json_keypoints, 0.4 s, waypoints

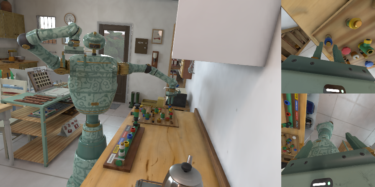R 316 -147 472, 0 0 -100, 0 -100 0, 110. L 41 754 97, 0 0 -100, 23 -97 0, 32. Base. Camera 1489 -152 619, -90 36 -26, 35 93 8
{"right": {"points": [316.0, -147.2, 591.7, 315.8, -82.2, 471.7, 315.9, -212.2, 471.7]}, "left": {"points": [40.9, 754.0, 217.1, 46.7, 728.7, 97.0, 34.6, 779.8, 97.1]}, "base": [0.0, 0.0, 0.000]}

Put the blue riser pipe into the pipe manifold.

{"right": {"points": [315.9, -147.3, 591.5, 315.7, -82.2, 471.5, 315.8, -212.2, 471.5]}, "left": {"points": [43.8, 754.7, 200.8, 49.5, 729.4, 80.8, 37.4, 780.5, 80.9]}, "base": [0.1, -0.1, 0.000]}
